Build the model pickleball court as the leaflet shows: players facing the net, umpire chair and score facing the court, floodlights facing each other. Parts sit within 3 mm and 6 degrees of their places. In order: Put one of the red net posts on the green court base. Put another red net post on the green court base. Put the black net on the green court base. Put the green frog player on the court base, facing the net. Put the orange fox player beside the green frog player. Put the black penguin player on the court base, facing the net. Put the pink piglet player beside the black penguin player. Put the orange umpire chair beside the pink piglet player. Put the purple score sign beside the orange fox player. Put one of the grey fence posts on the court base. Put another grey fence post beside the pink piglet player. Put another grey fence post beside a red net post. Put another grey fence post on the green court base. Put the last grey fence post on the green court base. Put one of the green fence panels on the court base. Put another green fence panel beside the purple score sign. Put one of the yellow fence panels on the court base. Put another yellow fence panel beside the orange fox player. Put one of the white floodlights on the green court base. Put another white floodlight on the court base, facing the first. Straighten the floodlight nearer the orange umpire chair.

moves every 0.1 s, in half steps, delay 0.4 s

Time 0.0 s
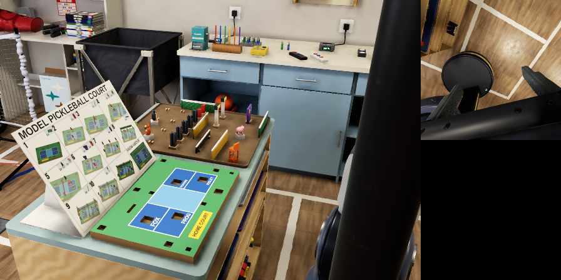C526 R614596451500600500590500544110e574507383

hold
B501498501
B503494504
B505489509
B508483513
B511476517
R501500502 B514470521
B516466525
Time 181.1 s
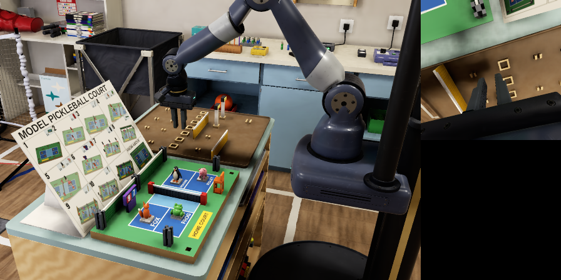C526 R479638558503600509405501530018e539526533

R539506599494500502500
R535512591
R532520584497500502500
R525526564
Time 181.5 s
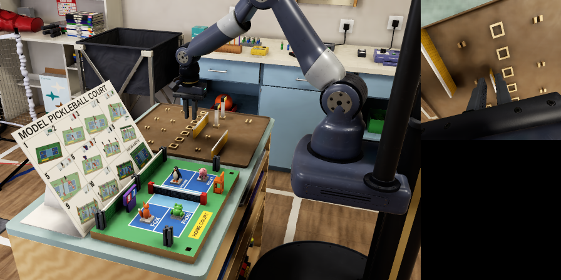C526 R487639579502600505405501530018e543527545

R517532542498500501500
R509526521
hold
hold
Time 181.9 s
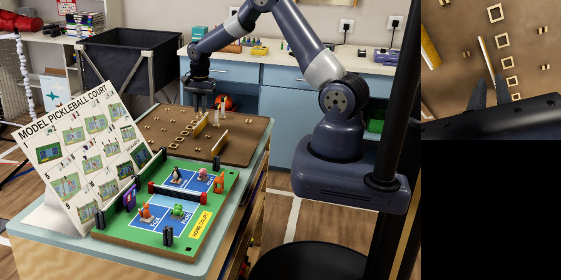C526 R494642599501600501405500530018e546531557

hold
R502500499
hold
R500500497
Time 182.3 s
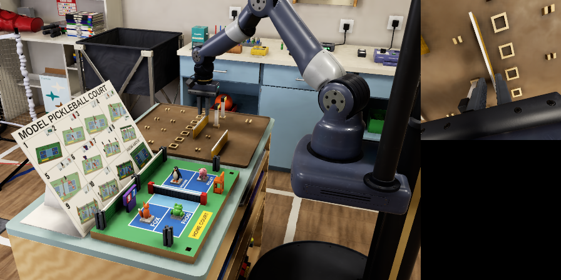C526 R496647606500600500405500530018e546535562

R499500498
hold
hold
hold
R502514499
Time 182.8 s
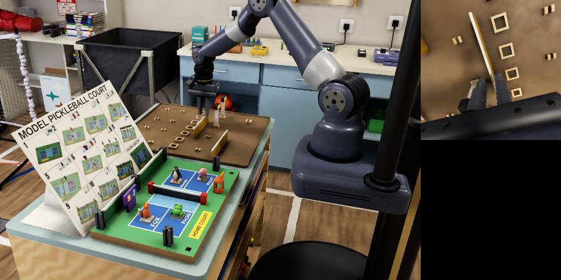C526 R496647606500600500405500530018e546535562

R500528500
R500534500
R500530500
R502522499
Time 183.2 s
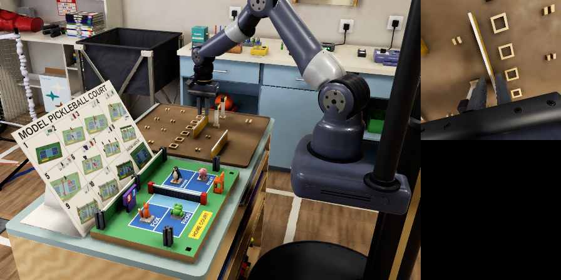C526 R496647606500600500405500530018e546535562

R502512499
hold
hold
R500498500500500500482
